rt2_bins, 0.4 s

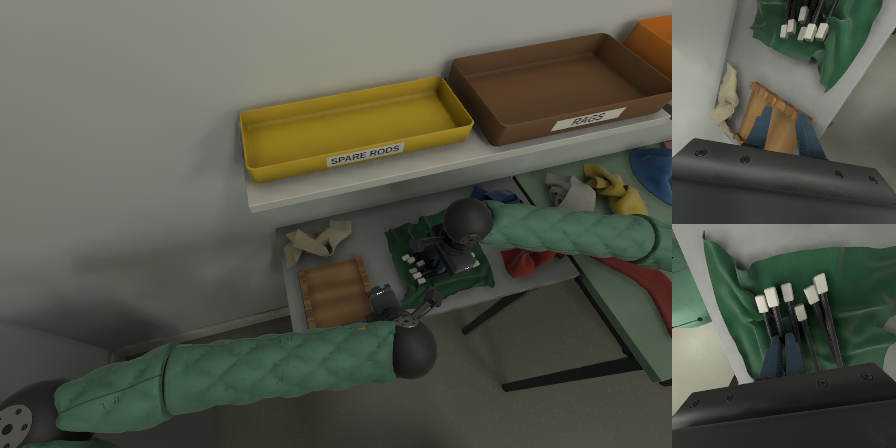R 678 -85 29, 0 0 -100, 99 14 0, 6. L 615 87 74, 62 -5 -79, -78 -21 -59, 34. Base. Camera 417 211 748, 52 -9 -85, -21 -98 -3

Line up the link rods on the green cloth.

0 129 128 121 128 128 128 226 128 128 128 128 128 128 176 128 128 128
